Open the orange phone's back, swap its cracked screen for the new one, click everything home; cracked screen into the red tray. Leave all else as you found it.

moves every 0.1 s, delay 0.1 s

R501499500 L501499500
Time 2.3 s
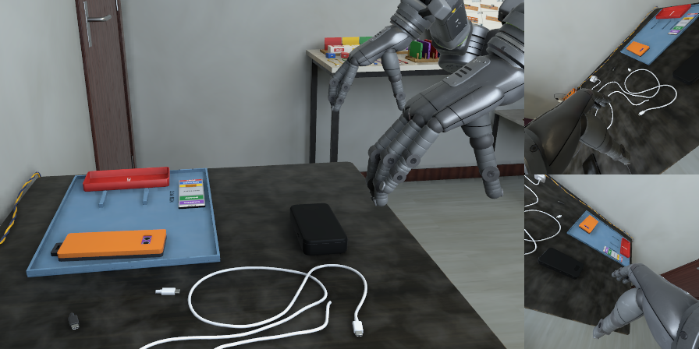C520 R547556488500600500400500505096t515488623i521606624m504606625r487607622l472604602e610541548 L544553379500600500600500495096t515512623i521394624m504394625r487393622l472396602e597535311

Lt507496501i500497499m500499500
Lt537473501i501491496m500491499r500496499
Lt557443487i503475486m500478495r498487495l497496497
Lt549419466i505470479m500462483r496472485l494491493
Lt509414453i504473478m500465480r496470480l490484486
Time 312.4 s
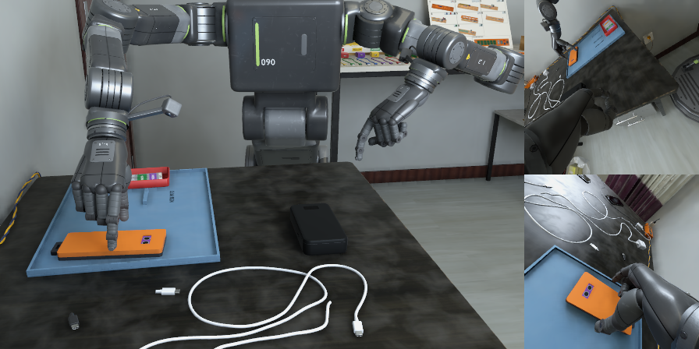C520 R443592442500600499505499400063t515492623i515597625m506543574r490540566l479539560e421524540 L564586509511599503596489527000t533423594i529390621m506459564r490463559l478463555e637554563

R502476518
R501486512t500502501
R501493506
hold
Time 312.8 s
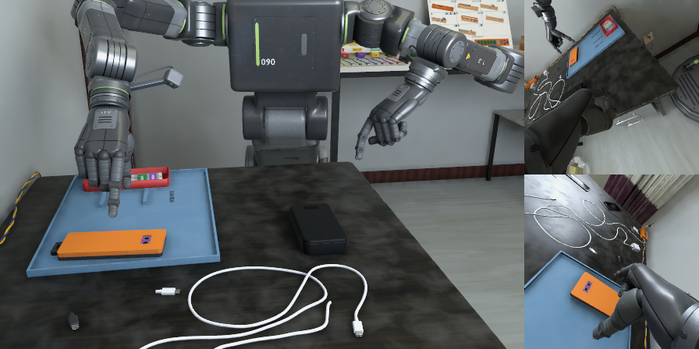C520 R443582448500600499505499400073t515487623i515606624m506543574r490540566l478539560e416514545 L564585509511599503596489527000t533423594i529390621m506459564r490463559l478463555e637554563

hold
hold
hold
hold
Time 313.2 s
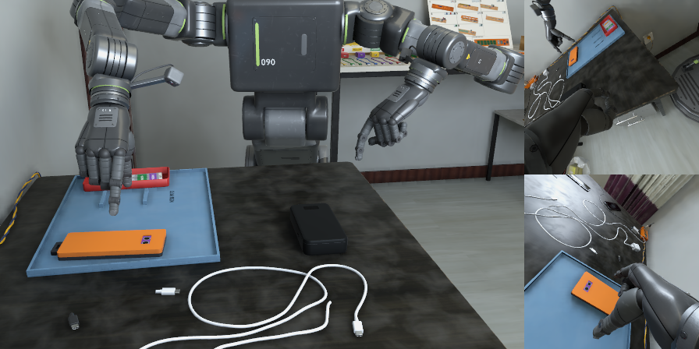C520 R443582449500600499505499400072t515488623i515606624m506543574r490540566l478539560e416514546 L564586509511599503596489527000t533423594i529390621m506459564r490463559l478463555e637554563

hold
hold
hold
hold
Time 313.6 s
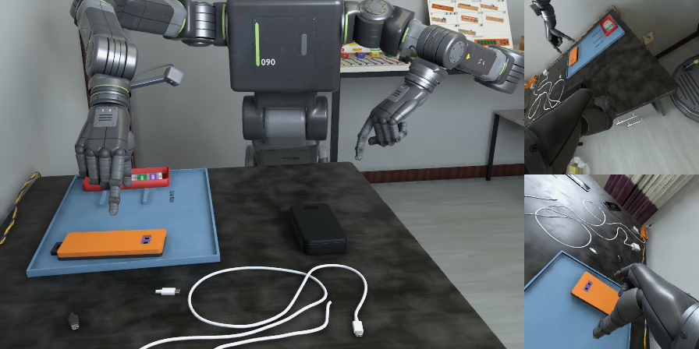C520 R443582449500600499505499400072t515488623i515606624m506543574r490540566l478539560e416514546 L564586509511599503596489527000t533423594i529390621m506459564r490463559l478463555e637554563

hold
hold
hold
hold
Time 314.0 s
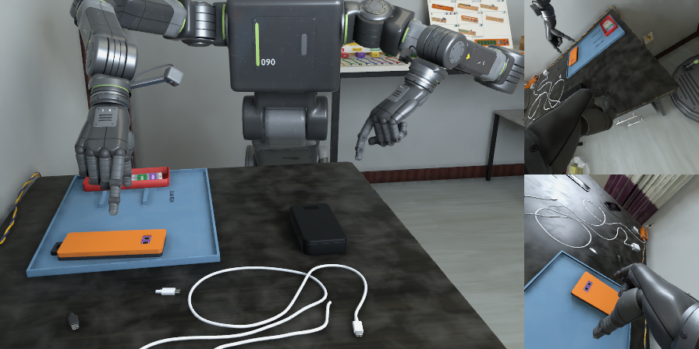C520 R443582449500600499505499400072t515488623i515606624m506543574r490540566l478539560e416514546 L564586509511599503596489527000t533423594i529390621m506459564r490463559l478463555e637554563

done
